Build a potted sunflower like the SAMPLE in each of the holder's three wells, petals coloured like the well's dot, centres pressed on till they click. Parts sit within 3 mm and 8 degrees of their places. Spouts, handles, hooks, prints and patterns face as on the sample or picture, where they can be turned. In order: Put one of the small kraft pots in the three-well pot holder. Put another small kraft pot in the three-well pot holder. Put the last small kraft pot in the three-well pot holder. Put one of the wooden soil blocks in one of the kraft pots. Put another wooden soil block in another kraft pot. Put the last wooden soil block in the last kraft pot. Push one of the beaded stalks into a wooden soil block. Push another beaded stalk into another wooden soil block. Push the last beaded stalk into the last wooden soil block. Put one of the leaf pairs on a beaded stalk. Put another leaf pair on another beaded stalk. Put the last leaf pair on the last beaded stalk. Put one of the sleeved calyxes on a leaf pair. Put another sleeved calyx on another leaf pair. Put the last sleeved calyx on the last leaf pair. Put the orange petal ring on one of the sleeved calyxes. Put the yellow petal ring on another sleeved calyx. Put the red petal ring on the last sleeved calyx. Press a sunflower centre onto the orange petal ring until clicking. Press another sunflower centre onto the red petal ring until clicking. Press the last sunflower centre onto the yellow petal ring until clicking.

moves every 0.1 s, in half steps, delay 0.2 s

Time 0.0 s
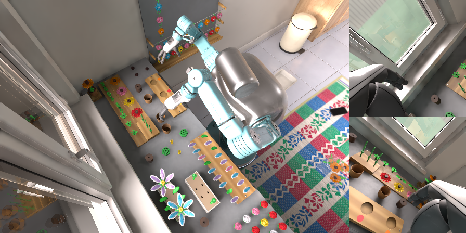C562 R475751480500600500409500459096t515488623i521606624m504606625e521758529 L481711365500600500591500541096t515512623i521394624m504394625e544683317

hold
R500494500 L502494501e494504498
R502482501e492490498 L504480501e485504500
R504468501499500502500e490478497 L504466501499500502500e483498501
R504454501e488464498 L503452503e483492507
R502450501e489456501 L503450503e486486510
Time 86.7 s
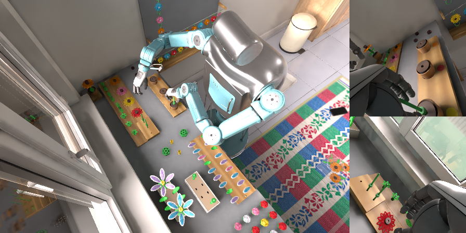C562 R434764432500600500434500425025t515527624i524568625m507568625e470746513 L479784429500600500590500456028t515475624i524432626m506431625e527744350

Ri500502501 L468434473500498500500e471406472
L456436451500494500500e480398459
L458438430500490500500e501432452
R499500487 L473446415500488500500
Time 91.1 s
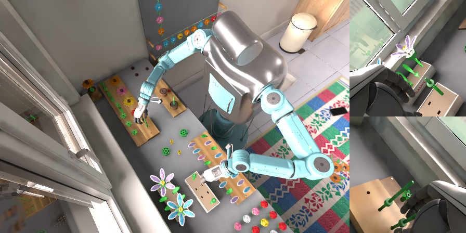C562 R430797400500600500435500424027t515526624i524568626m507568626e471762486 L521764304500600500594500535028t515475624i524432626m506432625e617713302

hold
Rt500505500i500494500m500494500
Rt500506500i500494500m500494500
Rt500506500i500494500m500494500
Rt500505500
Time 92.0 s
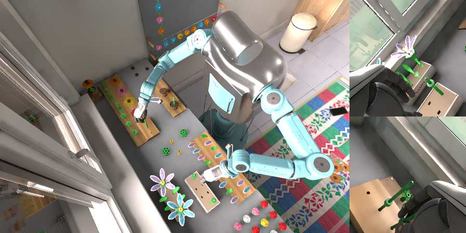C562 R430797401500600500435500424008t515534625i524557626m507557625e471762486 L521764304500600500594500535028t515475624i524432626m506432625e617713302

R500494500
R500480500
R500464500t501507498m500496498
R500456500
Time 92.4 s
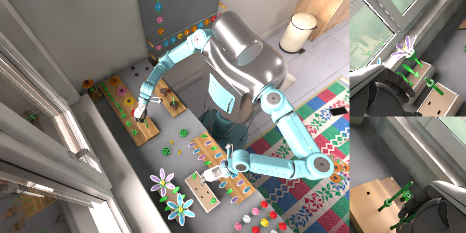C562 R430795401500600500435500424006t515535624i524556625m506557625e470762486 L521764304500600500594500535028t515475624i524432626m506432625e617713302

R500442500501496498500
R501426503501490498500
R505414513500482500500
R515412530500474500500
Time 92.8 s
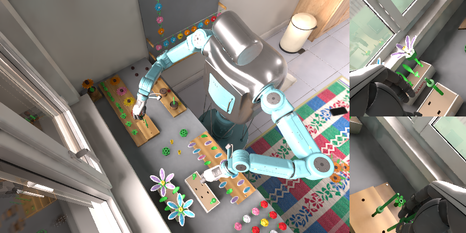C562 R430783401500600500437500422006t515535624i524556625m506557625e466758485 L521764304500600500594500535028t515475624i524432626m506432625e617713302

R530424552498468499500
R541446572498464499500
R548472586501462498500
R550492591501462498500
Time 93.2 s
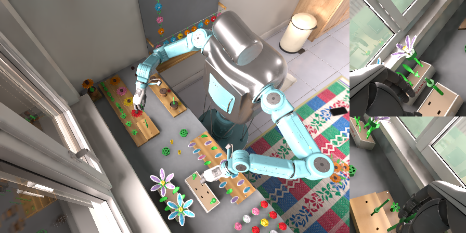C562 R436767411500600499456499410006t515535624i524556625m506557625e463750496 L521764304500600500594500535028t515475624i524432626m506432625e617713302

R552504594501462498500e543460608
R553510594500462500500e554452608
R553514590500462500500e564466590 L500500500
R550520587501466498500e574498566
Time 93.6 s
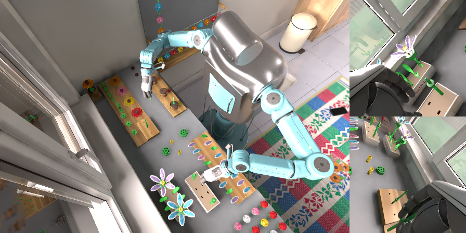C562 R447767431499600500482499402006t515535624i524556625m506557625e472742519 L521764304500600500594500535028t515475624i524432626m506432625e617713302

R548528586501472498500e586526549
R546540585501478498500
R537546570501484498500
R523546542503492499500
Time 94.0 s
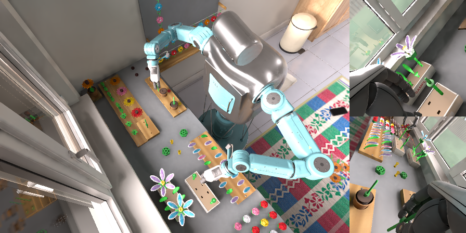C562 R457772448500600499504499400006t515535624i524556625m506557625e490745530 L521764304500600500594500535028t515475624i524432626m506432625e617713302

R511538520
R505522509
R502510505500500500500
hold
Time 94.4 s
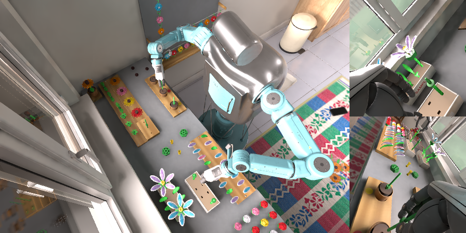C562 R461779454500600500507500400006t515535624i524556625m506557625e499749532 L521764304500600500594500535028t515475624i524432626m506432625e617713302

hold
hold
R499506502
R498512504498500499500
R498516504
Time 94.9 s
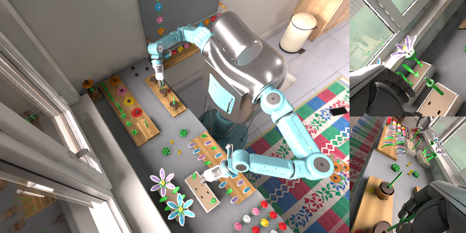C562 R461780455500600500507500400006t515535624i524556625m506557625e500749532 L521764304500600500594500535028t515475624i524432626m506432625e617713302

R499516502498500499500
R500516500
R500514500
R500512500
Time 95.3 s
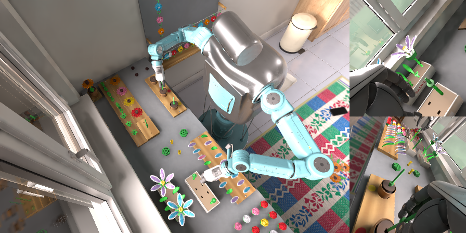C562 R460784455501600498507498400006t515535624i524556625m506557625e501750532 L521764304500600500594500535028t515475624i524432626m506432625e617713302

R500510500
R500506500
hold
hold
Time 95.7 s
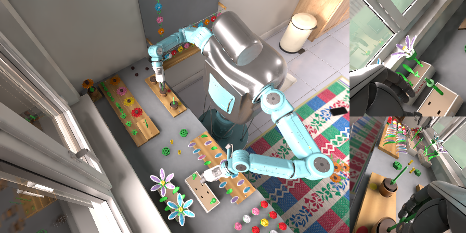C562 R460786455501600498508498400006t515535624i524556625m506557625e502751531 L521764304500600500594500535028t515475624i524432626m506432625e617713302

R500502500
hold
R500502500
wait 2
Rt500504499i500498500m500498500
Rt500499500i500500501m500500501
Ri500501500m500501500
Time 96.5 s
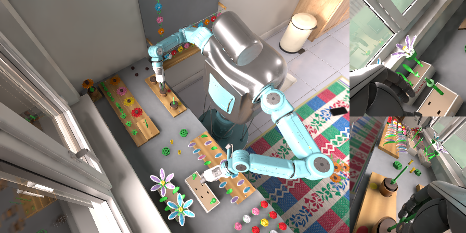C562 R460786455501600498507498400006t515535624i524556625m506557625e502751531 L521764304500600500594500535028t515475624i524432626m506432625e617713302

Rt500498500i500502499m500502499
Rt500498500i500502499m500502499
Ri500502500
Rt500499500m500501500
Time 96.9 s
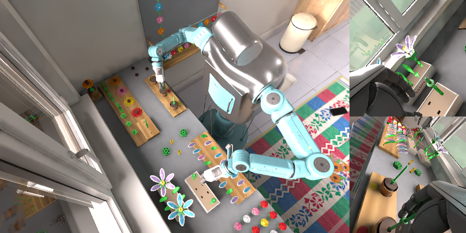C562 R460786455501600498508498400010t515533624i524558625m506558625e502751531 L521764304500600500594500535028t515475624i524432626m506432625e617713302

Ri500502500m500502500
R500498500
R500492500
R500486500
R498482499502500501500
R498484499504500500500
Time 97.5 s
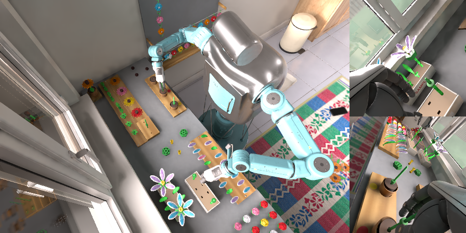C562 R460785455501600498508498400013t515532624i524561625m506561625e502751532 L521764304500600500594500535028t515475624i524432626m506432625e617713302

hold
hold
hold
Rt500505500i500497500m500496500
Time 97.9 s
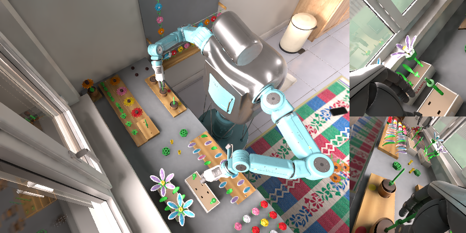C562 R460783455501600500508500400014t515532624i524561625m506561625e500749532 L521764304500600500594500535028t515475624i524432626m506432625e617713302

hold
Ri500497500m500496500
Ri500501500m501500500
Rt500505499i499498500m500499500
Rt500499500i500501500m500501500
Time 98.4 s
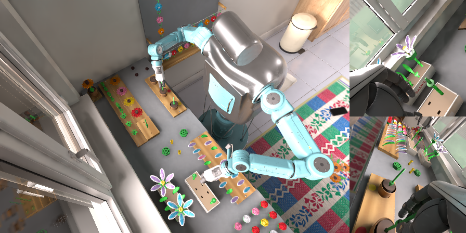C562 R460783455501600500508500400005t515537624i524558625m506557625e500749532 L521764304500600500594500535028t515475624i524432626m506432625e617713302

Rt500503499i500499500m500498500
Rt500499500
Rt500501500i500500501m501500500
Rt500505499i500498500m500499499
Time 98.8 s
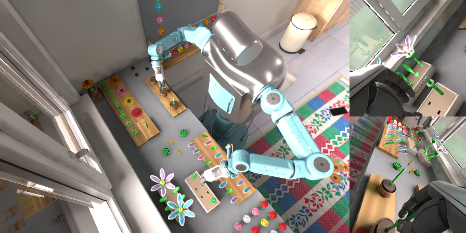C562 R460783455501600500507500400003t515539624i524558625m506556625e500749532 L521764304500600500594500535028t515475624i524432626m506432625e617713302

Rt501509497i499496498m499497498
Rt500498501i500498500m500500501
Rt500495502
Rt500498501i500501501m500502501
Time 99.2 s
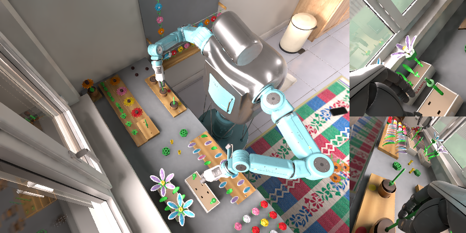C562 R460783455501600500507500400000t515543623i523556625m506555624e500749532 L521764304500600500594500535028t515475624i524432626m506432625e617713302

Rt501505498i499497499m500497499
Rt500499500i500500499m499500500
Ri501500500m500500501
Rt499496501
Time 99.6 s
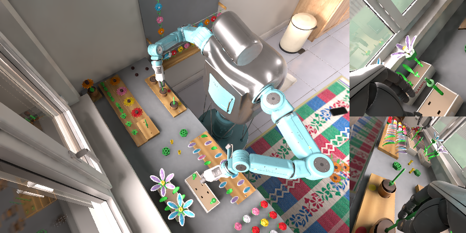C562 R460783455501600500507500400000t516541624i523555625m506555625e500749532 L521764304500600500594500535028t515475624i524432626m506432625e617713302

R500508500t500498500m501501500
R500516500
R502524501500500500500m500502501
R501530503m500504502
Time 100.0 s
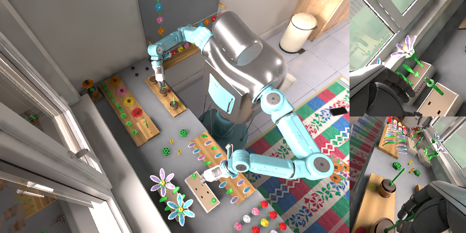C562 R460784455500600500508500400002t515537624i524556625m506553623e500750532 L521764304500600500594500535028t515475624i524432626m506432625e617713302

R501536503t500501500m500505503
R501536503
R501534503m501506504
R501532503m501507504
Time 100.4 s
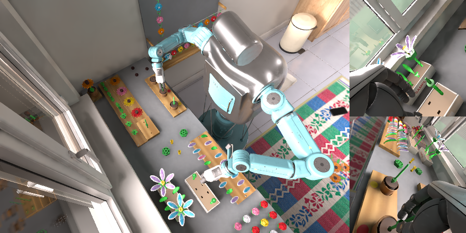C562 R460789455500600500507500400002t515537624i524556625m506553623e502751531 L521764304500600500594500535028t515475624i524432626m506432625e617713302

R501524503t500502500m501508505
hold
Rm500508505
Rm500508505
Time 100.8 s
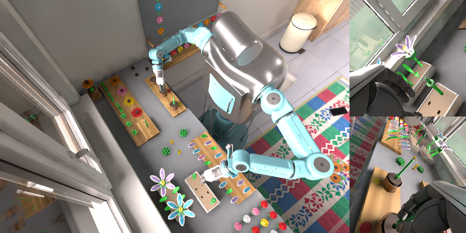C562 R460792455500600500507500400002t515538624i524556625m506554624e503752531 L521764304500600500594500535028t515475624i524432626m506432625e617713302

Rt500500501
Rt500499500m501508504
hold
R502516501m501509504
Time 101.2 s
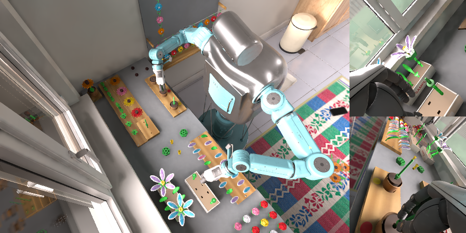C562 R460792455500600500507500400002t515538625i524556625m506555625e503752531 L521764304500600500594500535028t515475624i524432626m506432625e617713302

R502524501
R501522503
hold
hold
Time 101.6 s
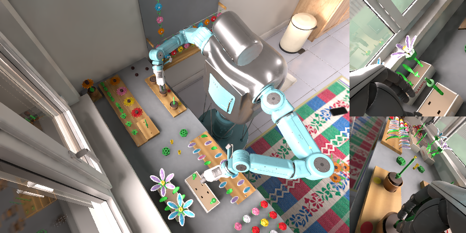C562 R460793455500600499508499400003t515537624i524556625m506555625e503752531 L522764304500600500594500535028t515475624i524432626m506432625e617713302

R501508503t500498500i499503500m500512504
R500502500t500492500i499508500m500519504
R501502498t500488500i500512500m500525503
Rm500523502
Rm500504499
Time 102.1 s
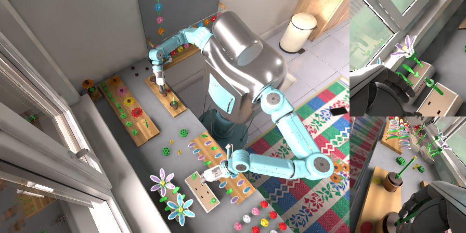C562 R460793455500600500508500400021t515531624i524563625m506571628e503752531 L521764304500600500594500535028t515475624i524432626m506432625e617713302

R499496502i500502500m500492498
R499484502m500489498
R500470500
R501452498
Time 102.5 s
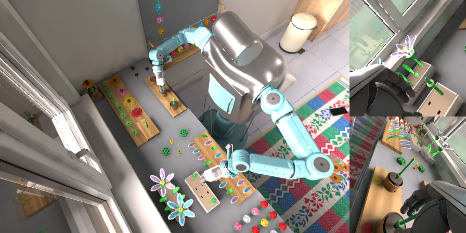C562 R460792455500600500507500400029t515525624i524568625m506571626e503752531 L521764304500600500594500535028t515475624i524432626m506432625e617713302

R498438499
R500432500
R498434495
R487444469
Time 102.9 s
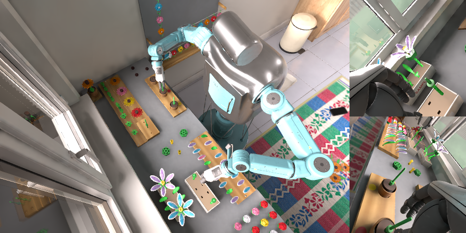C562 R460780455500600500508500400028t515525624i524568625m506569625e499748532 L521764304500600500594500535028t515475624i524432626m506432625e617713302

R478456439
R471470425e408456472
R470482422e417468460
R468490421e428504439
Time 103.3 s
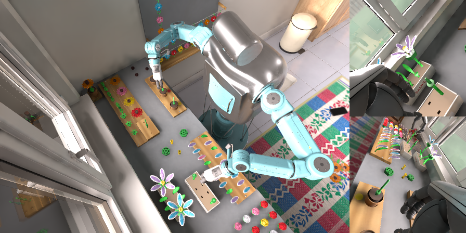C562 R456770444500600501508501400028t515525624i524568625m506569625e483740529 L521764304500600500594500535028t515475624i524432626m506432625e617713302

R467494414e438538417
R465496405e443550400
R464494400e448542391
R463494397
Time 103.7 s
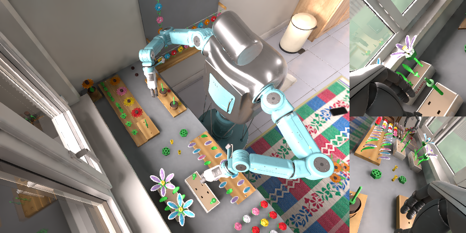C562 R449768426501600501508501400028t515525624i524568625m506569625e469745512 L521764304500600500594500535028t515475624i524432626m506432625e617713302

R463496397
R462504399
R463516402
R467530414
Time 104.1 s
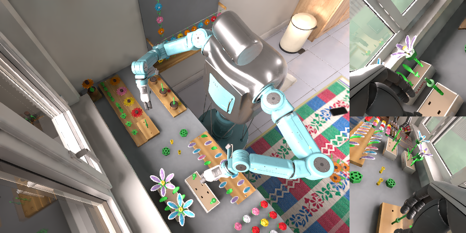C562 R442768405501600501508501400028t515525624i524568625m506569625e460749488 L521764304500600500594500535028t515475624i524432626m506432625e617713302

R479540443
R488540471
R495524491
hold
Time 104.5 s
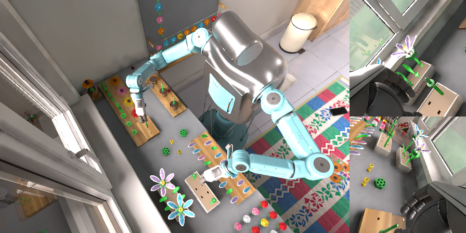C562 R437775392501600501508501400028t515525624i524568625m506569625e459751476 L521764304500600500594500535028t515475624i524432626m506432625e617713302

hold
R500516500
R500534500
R502552501500502500500
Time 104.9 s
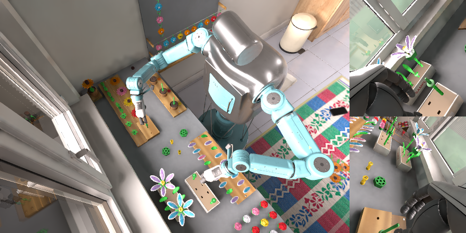C562 R436777391500600500508500400028t515525624i524568625m506569625e460752476 L521764304500600500594500535028t515475624i524432626m506432625e617713302

R500560500
R500564500
R500560500
R502550501
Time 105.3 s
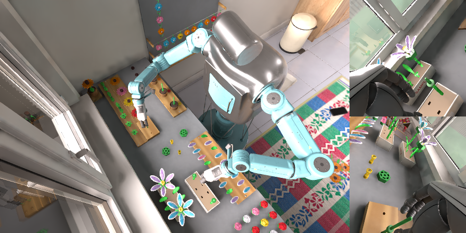C562 R437789391500600500507500400028t515525624i524568625m506569625e463756477 L521764304500600500594500535028t515475624i524432626m506432625e617713302

R502536501
R500518500
hold
hold
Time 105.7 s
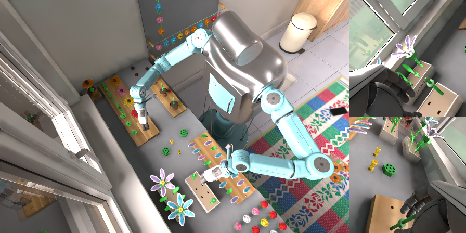C562 R437797391500600500507500400028t515525624i524568625m506569625e465759477 L521764304500600500594500535028t515475624i524432626m506432625e617713302

R500500500
Rt500502500i500498500m500497500
Rt500505500i500495500m500495500
Rm500495500
Rt500505500i500495500m500495500
Rt500504500i500495500m500495500
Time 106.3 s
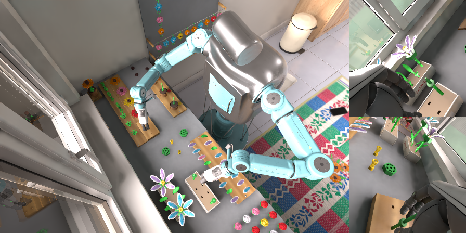C562 R437797391500600500507500400020t515529624i524564625m506564625e465759477 L521764304500600500594500535028t515475624i524432626m506432625e617713302

Rt500504500i500495500m500495500
Rt500504500i500495500m500495500
Rt500505500i500496500
Rt500502499i500499499m500499499
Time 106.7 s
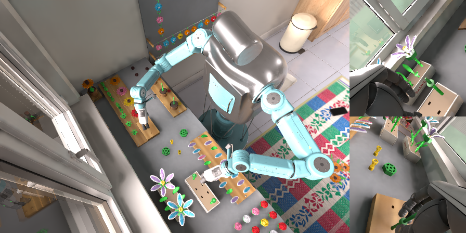C562 R437797391500600500507500400010t515534624i524558625m506558626e465759477 L521764304500600500594500535028t515475624i524432626m506432625e617713302

Rt500505498i499498499m500497498
R500498500t501506498
R500486500i499497499
R500470500m500497499
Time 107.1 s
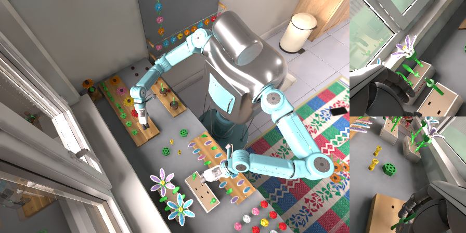C562 R437797391500600500507500400007t515535624i524557625m506557625e465759477 L521764304500600500594500535028t515475624i524432626m506432625e617713302

R500460500t500506498
R500452504t500504499i500498500
R500442522500506500500
R503436545500512500500
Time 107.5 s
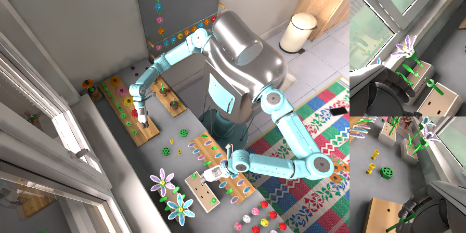C562 R437789392500600500507500400007t516535624i524557625m507557625e463756478 L521764304500600500594500535028t515475624i524432626m506432625e617713302

R505446574500518500500
R507462596501524498500
R507474605501528498500t500506498i499497499
R507482607500530500500t500507498m499496499
